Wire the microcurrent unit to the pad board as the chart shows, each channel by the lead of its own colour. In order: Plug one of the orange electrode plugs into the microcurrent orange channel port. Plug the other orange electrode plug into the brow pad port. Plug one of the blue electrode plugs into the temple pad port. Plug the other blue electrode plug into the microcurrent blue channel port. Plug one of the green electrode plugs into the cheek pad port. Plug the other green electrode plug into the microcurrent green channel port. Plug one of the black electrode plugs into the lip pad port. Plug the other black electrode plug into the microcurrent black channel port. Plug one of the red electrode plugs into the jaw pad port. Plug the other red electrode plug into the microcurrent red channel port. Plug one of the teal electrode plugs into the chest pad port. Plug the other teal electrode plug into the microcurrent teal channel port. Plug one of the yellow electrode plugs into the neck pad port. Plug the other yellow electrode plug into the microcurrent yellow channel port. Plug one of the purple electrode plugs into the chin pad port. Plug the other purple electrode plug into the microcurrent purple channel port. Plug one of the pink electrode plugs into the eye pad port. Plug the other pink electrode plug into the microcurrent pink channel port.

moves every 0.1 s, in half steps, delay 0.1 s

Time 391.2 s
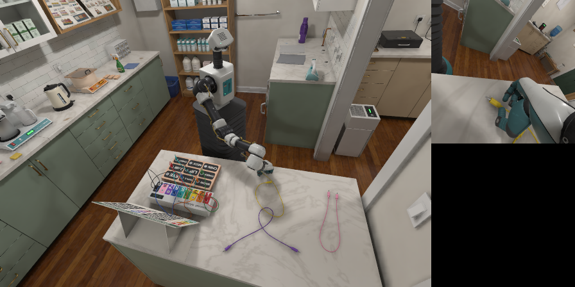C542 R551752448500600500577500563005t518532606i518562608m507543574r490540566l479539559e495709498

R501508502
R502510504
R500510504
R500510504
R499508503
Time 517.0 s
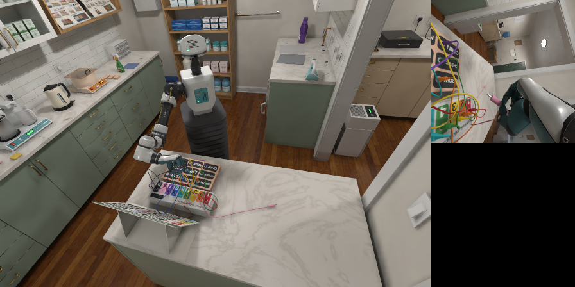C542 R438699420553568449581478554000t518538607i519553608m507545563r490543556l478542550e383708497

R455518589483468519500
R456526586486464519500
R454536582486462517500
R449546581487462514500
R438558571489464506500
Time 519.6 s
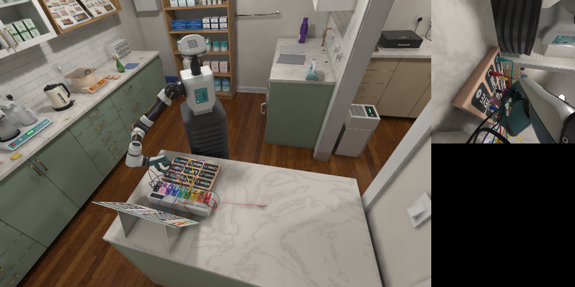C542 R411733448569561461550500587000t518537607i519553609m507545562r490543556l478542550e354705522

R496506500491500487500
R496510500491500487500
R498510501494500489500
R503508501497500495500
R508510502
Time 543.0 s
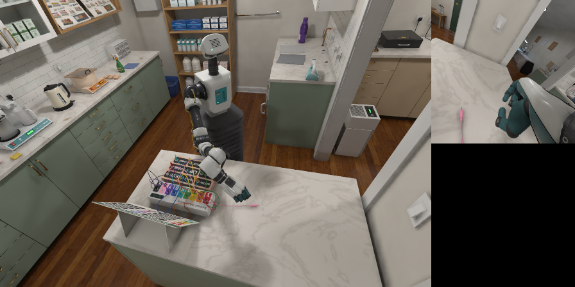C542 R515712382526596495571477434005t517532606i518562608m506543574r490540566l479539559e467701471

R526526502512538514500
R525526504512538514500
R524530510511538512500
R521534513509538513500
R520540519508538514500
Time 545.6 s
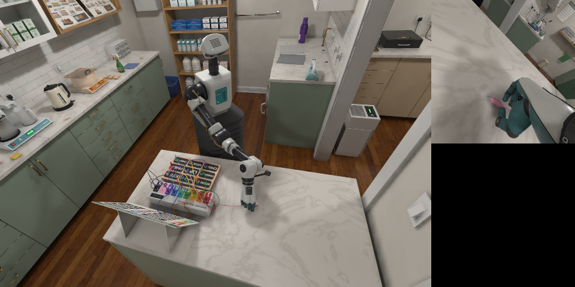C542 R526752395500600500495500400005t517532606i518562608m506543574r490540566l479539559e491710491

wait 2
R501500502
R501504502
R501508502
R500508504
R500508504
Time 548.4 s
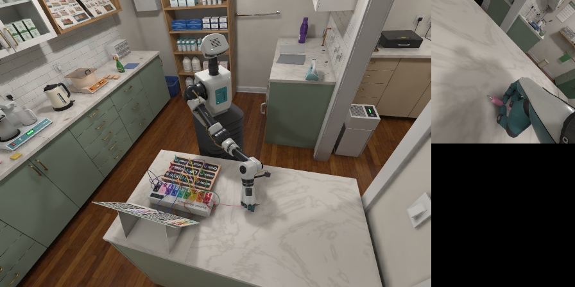C542 R526755395500600500495500400000t517537605i520554607m506543567r490540560l479540554e491710491

Rt501509496i501492496m500500497r500501498l500501498
Rt502510495i502491495r500501498
Rt502511494i502489494m500501498l500501499
Rr499501499
R501496502m500501499r499501499
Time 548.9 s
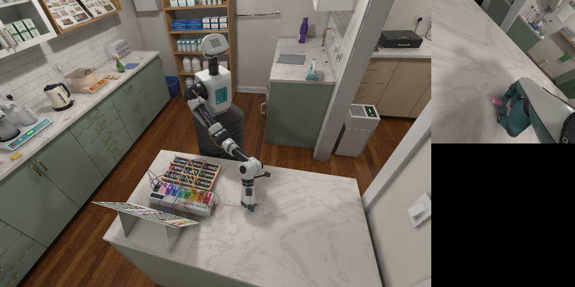C542 R526755395500600500495500400000t517538605i519553607m506544563r490542557l478542551e491710491

R502480504r500501499
R502460504
R509428511502498499500t501509496i501492496r500501499
R514404522505494497500t501506498i500495498l500500499
R522388531508486493500
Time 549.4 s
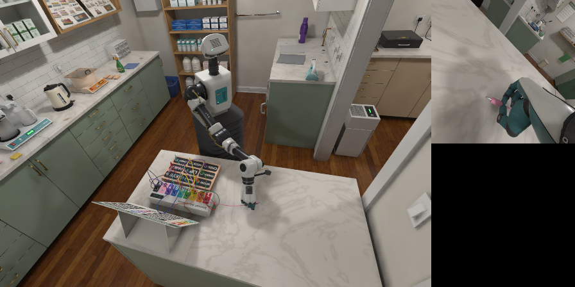C542 R527744396501600501496502400000t517537606i519553608m506545563r490543556l478542551e492709491

R525386537509480491500t501507497i501493497
R525384537507476487500t501504498i501496498m500500501r500500501l501500501
R519384535504474486500t501505498m500500503r500499503l501499503
R512380530499470487500m500499504r500499504l501499504
R507380526498468488500m500499504r500499504
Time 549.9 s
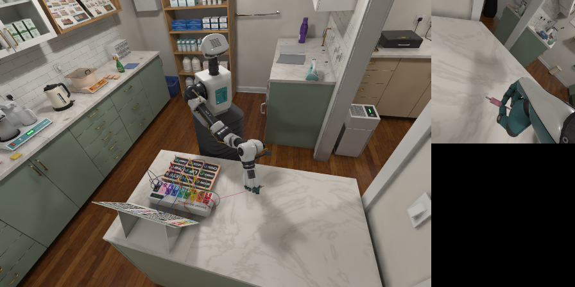C542 R532717404510599506516505401000t517537607i519553608m507544565r490542558l479541553e495705490

R501378522493468488500m500500503l500499502
R497378520489468488500m500500502r500499502
R491378516484466488500
R488378516481466490500m500500501l501500501
R483380514477466492500
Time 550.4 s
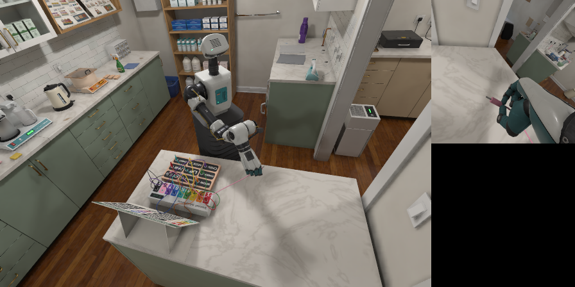C542 R532692408517598501540494408000t517537607i519553609m507544569r490541561l478540555e494698483

R482382512476468493500
R477382513474470494500m500500499r500500499l500500499
R475386514472472495500r500501498
R471388514470472496500m500500498
R471388514469472497500l500501499
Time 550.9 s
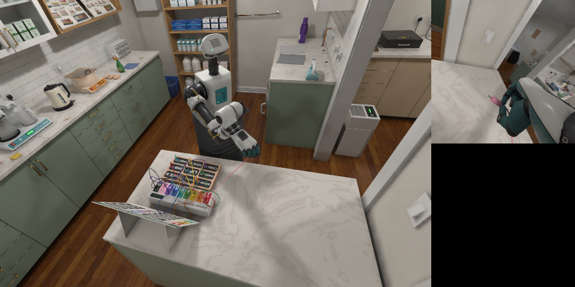C542 R527665409524596485560474425000t517537606i519553609m507544568r490541560l479540555e490689475

R468390516467474498500i501495497m500500498r500500499l500501499
R467392518465476499500t501506497i501494496r500500498l500501499
R463394520465478499500t501507497
R462394523466480500500m500501499r500501498l500500499
R459396525464480501500t501506497m500501498l500500498
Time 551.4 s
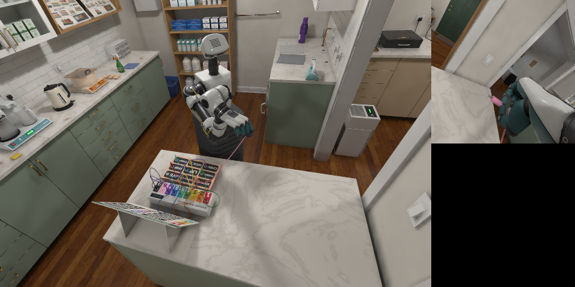C542 R518637412531588463574454451000t517538606i519553608m507544566r490542558l478541553e483679467

R458396528463480500500m500501498r499501498
R457398530462482501500m500500498
R455398534462484501500t501507497i501493496l501501499
R454402537463484502500m500500499
R452402540463484502500t501506497i501494496
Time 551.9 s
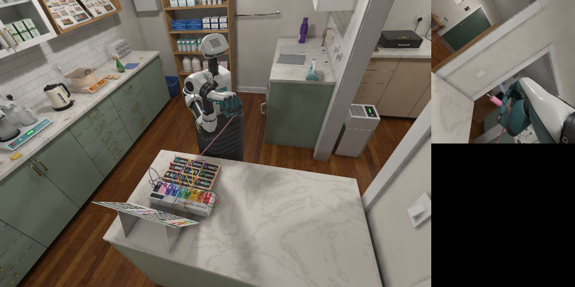C542 R508615417536575444579444476000t517538606i519553609m507545563r489543556l478542551e474667461

R449404544463486502500
R446406548461488503500t501507497i502493496
R444408552460488502500
R444408556460488502500i501493496
R442412560463488502500
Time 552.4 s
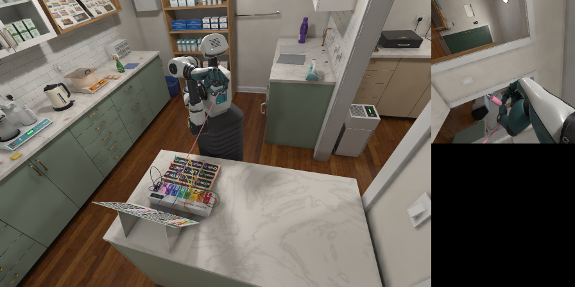C542 R496593427542555427581442503000t518538607i521553609m507545563r489543556l478542551e461655458

R441416562463490502500
R438418566463492502500t501508496i502492495
R439424568463492502500t501510495i502490494
R449438560469494501500t501511494i502489493
R463456545478494501500t501512493i501488492
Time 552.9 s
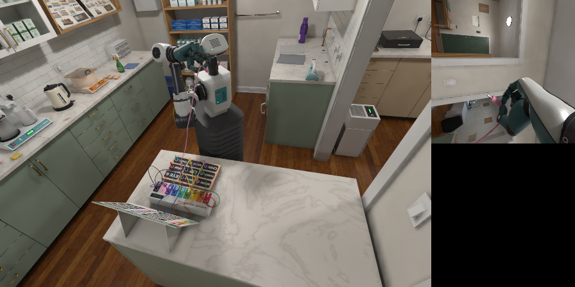C542 R480572442547530417581449528000t518538607i520553609m507545563r489543556l478542551e447644458

R482476526487496501500
R495488512t501508496i501492495
Rt501506497i501493496
hold
hold
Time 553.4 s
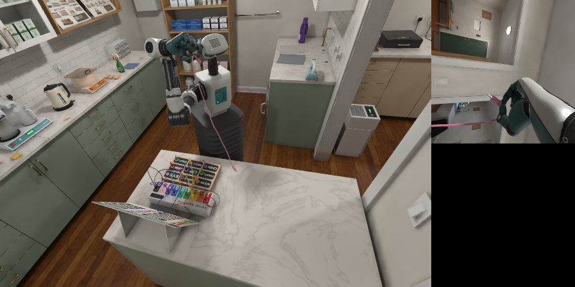C542 R477569444548525416581451532000t518538607i520553609m507545563r489543556l478542551e443642459

hold
hold
B498497495
B493491485
B486483472
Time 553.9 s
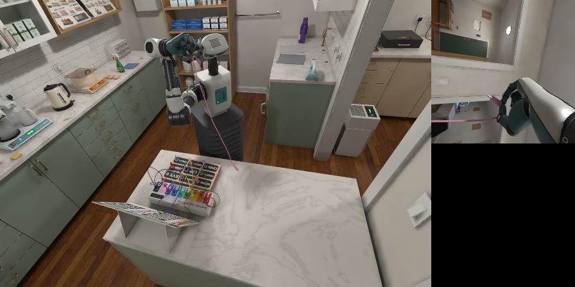C542 R476569444547525416581451531000t518538607i520553609m507545563r489543556l478542551e439642460

B480476461
B477471453
B475470449
B475470449
B477472453
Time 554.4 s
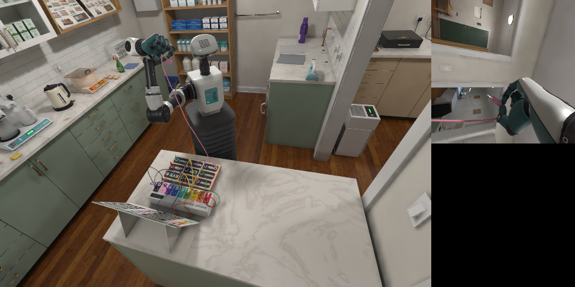C542 R438569451534525409585450518000t518538607i520553609m507545563r489543556l478542551e405642472

B481477460
B486483471
B492491484
hold
hold
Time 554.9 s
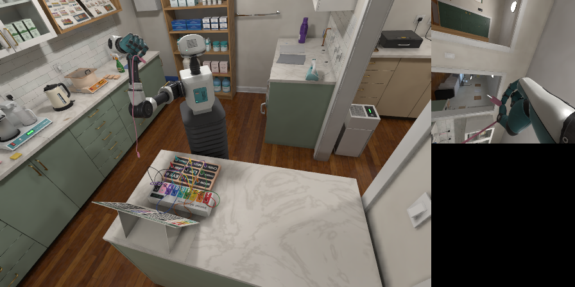C542 R415569460524525406586451509000t518538607i520553609m507545563r489543556l478542551e389642481

hold
hold
hold
hold
hold
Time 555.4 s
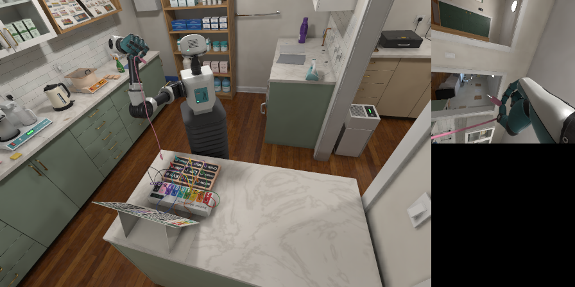C542 R417569459524525406587451509000t518538607i520553609m507545563r489543556l478542551e388642481

hold
hold
hold
hold
hold
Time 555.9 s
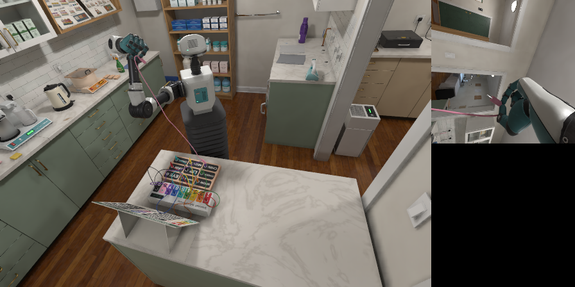C542 R417569459524525406587451509000t518538607i520553609m507545563r489543556l478542551e388642481

R519492489501494497500
R540486473501488497500
R570480452502480495500
R590478439501474493500
R600484433502472492500
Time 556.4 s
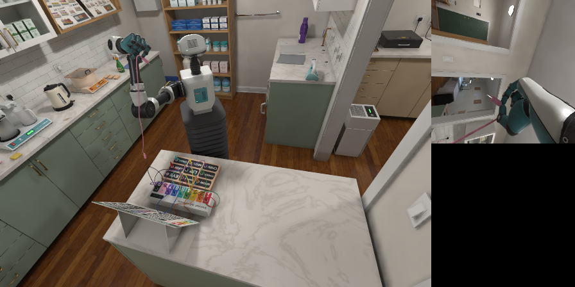C542 R428566451536525410583448518000t518538607i520553609m507545563r489543556l478542551e398642479

R605490433502474492500t501508496i501492495
R604496440503476494500t501509495i501491494
R607500445502478495500t501510494i500490493
R610506451502480495500t502512493i499489492
R614512453502480495500t501510494i499490493
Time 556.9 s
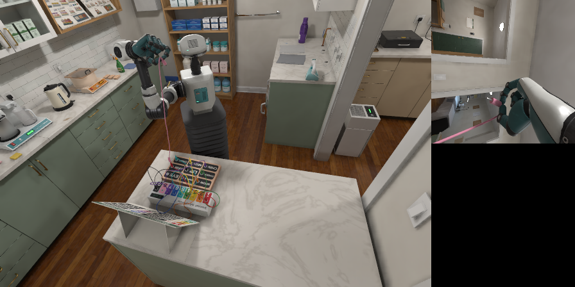C542 R453566436554525420575443533000t517538607i520553609m507545563r489543556l478542551e416643477

R615520459503482496500t502511494i501489493
R615526464502482499500t502513493i502488492
R613530469502482499500t502513492i502487491
R614534474502482499500t502511493i502489492
R614540478502484499500t501508496i501492495
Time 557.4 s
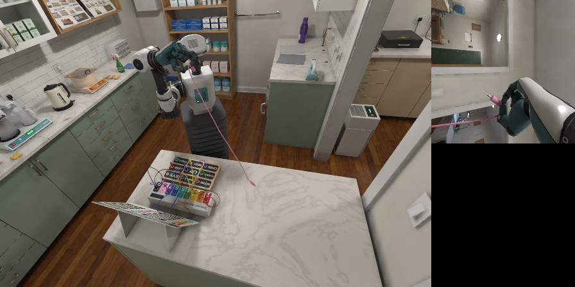C542 R478572428565526429569441542000t517538606i519553609m507545563r489543556l478542551e432646479

R612546484502484499500t501506497i501493496
R611552489500484500500
R609558495500484500500
R605564499498484501500
R600570504498482501500
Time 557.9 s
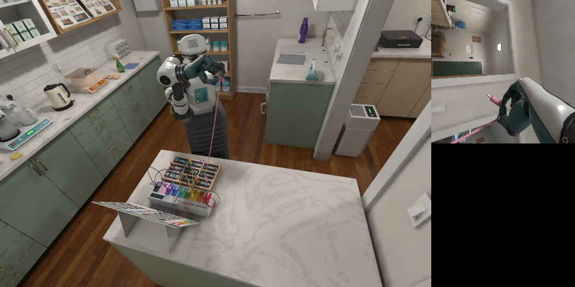C542 R505585425574527438563441550000t517538607i519553609m507545563r489543556l478542551e445652482

R590582510496480500500
R574590514493478499500
R531600519485476497500
R484598525477474499500t501507496
R440590531470476500500
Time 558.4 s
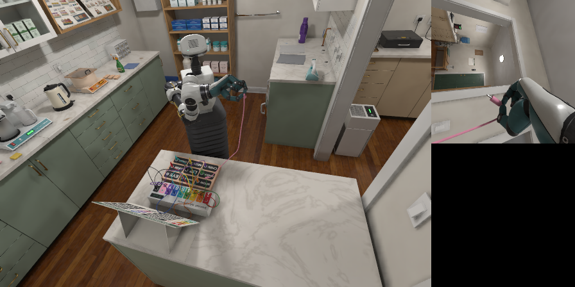C542 R521606427584522450553444564000t517538607i519553609m507545563r489543556l478542551e449667484

R413574537468480504500t501509496i502492495
R402564545468484508500t501510495i502490494
R401558552468486513500t502511494i502489493
R406560557468486517500t502512493i501488492
R416558555469488519500t502514492i502487491
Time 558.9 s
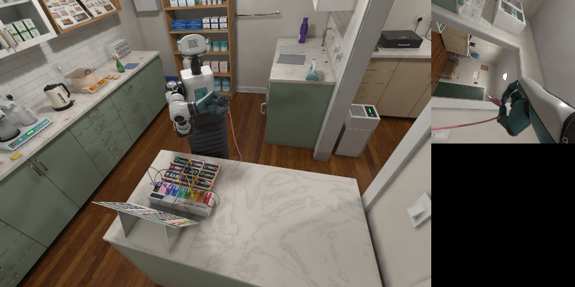C542 R500624437589515457545466582000t517538607i520553609m507545563r489543556l478542551e433685482

R446540539480492513500
R477516520
hold
R504496503499498503500t502510495i502490494
R502496504t501507497i501493496
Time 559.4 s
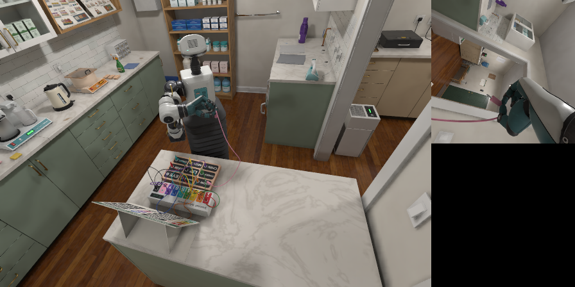C542 R491631443590516460543479588000t517538607i519553609m507545563r489543556l478542551e426689482

hold
Rt501507496
hold
hold
R502496504
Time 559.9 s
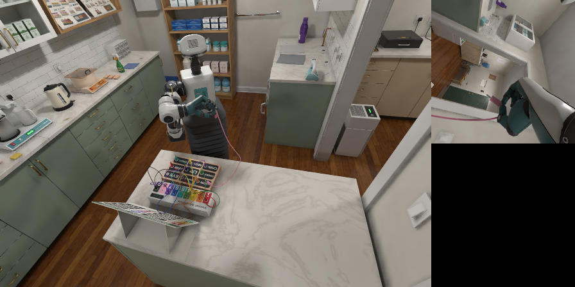C542 R491631443590517460543479588000t517538607i519553609m507545563r489543556l478542551e426689482

hold
hold
hold
R472526524490496508500
R447558545480492518500
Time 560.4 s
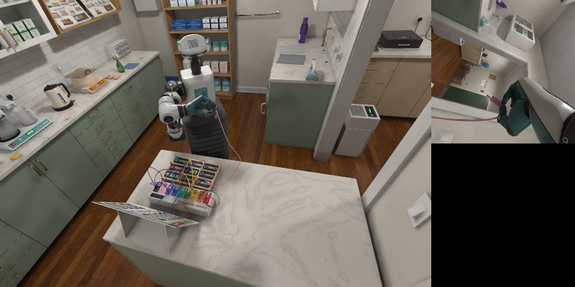C542 R490632444590517460542481589000t517538607i519553609m507545563r489543556l478542551e425690482

R429582558474488523500
R431584557475488525500t502508496i502492495
R435588552478486526500t502510495i502491494
R438592550480486529500t502511494i502489493
R441594546484486529500t501512493i501488492
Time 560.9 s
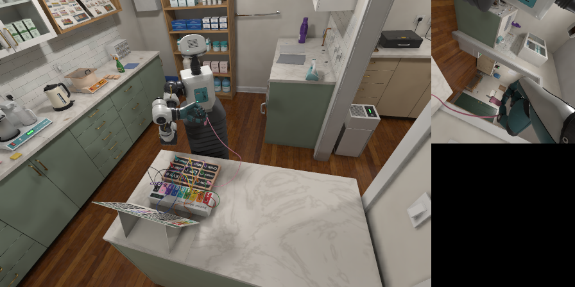C542 R474651455589526464536504593000t518538607i521553609m507545563r489543556l478542551e406701487

R439596543488486527500t502513492i501487491
R438596537491486525500t502514492
R438596532495486523500
R436596524499488523500
R434596518504490520500
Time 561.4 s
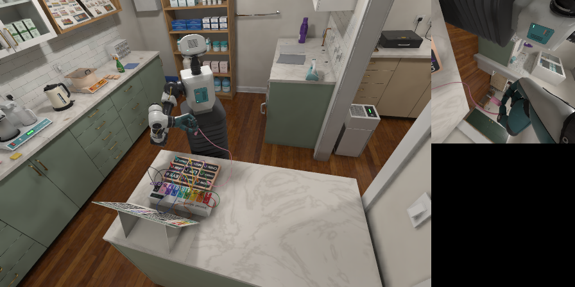C542 R458677464586543471523519595000t517538607i519553609m507545563r489543556l478542551e386708497

R431598508510494518500
R431596499511500512500
R430594489514504508500t502512493i502488492
R429590480515510506500t501508495i501492495
R427588472516514505500t501507496i501493495
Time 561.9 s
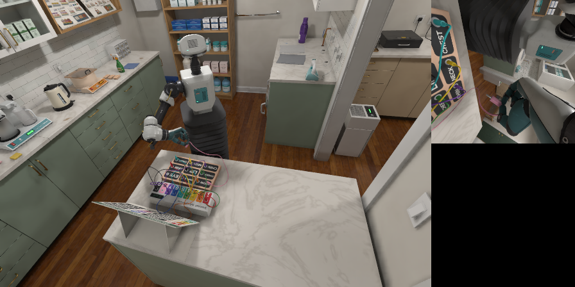C542 R440701462581553475521512597000t517538607i519553609m507545563r489543556l478542551e369710510

R424588466516520505500t501508495i502492495
R425584464514522504500t501508496
R425584464511526503500t501509495i501491494
R422582466509526504500t501511494i500490493
R421578468509526504500t502512493i499489493
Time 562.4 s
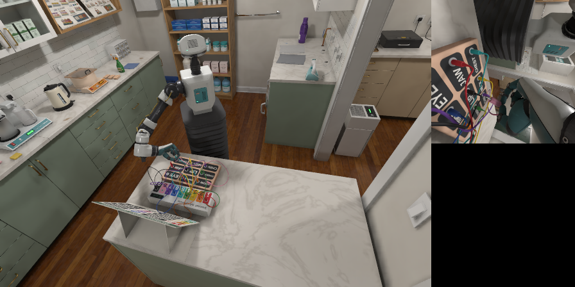C542 R424720454575558469537503593000t517538607i524552608m507545563r489543556l478542551e359708519

R434562475507522505500t502513492
R449546482505518504500t503514491i500487491
R470528491502512504500i503487491
R485514497t502511494i502490494
R495504498499504503500t502507496i501493496
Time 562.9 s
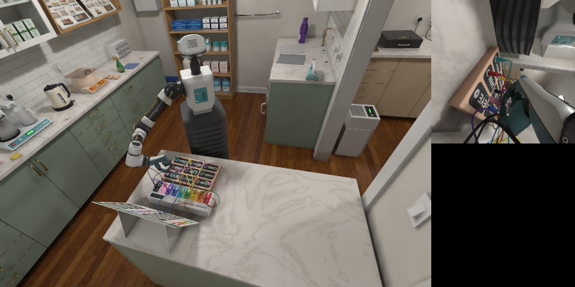C542 R410733449569561461550499587000t516538607i519553609m507545563r489543556l478542551e356707522

hold
hold
hold
R501500502
R497502499
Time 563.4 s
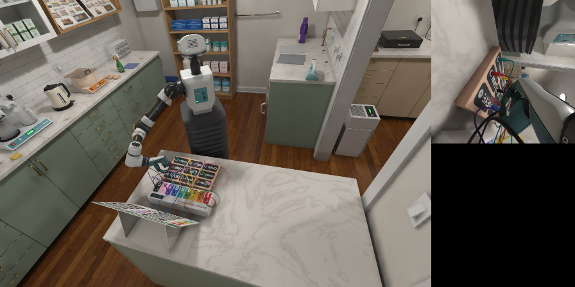C542 R409734448568562460551500586000t517538607i519553609m507545563r489543556l478542551e356706522

R497504499
R499504498
R503506501
R507508501
R510508501
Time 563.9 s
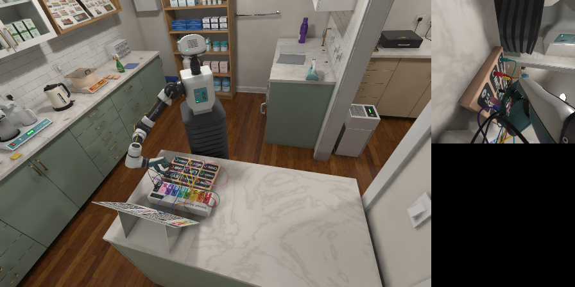C542 R409736448568562460551500586000t517538607i519553609m507545563r489543556l478542551e357708522

R510508501
R508506502
R505506502
hold
hold
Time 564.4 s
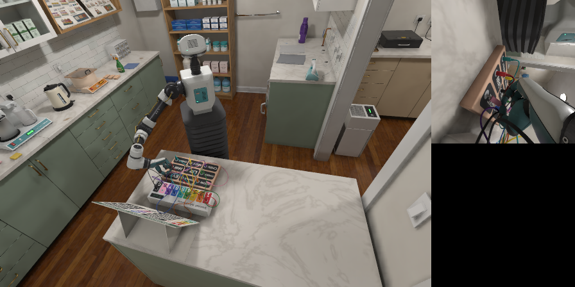C542 R411738448568562460551500586000t517538607i519553609m507545563r489543556l478542551e358709522

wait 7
R503500501
R501502502
hold
Rt501508495i501492495
Rt502510494i502491494
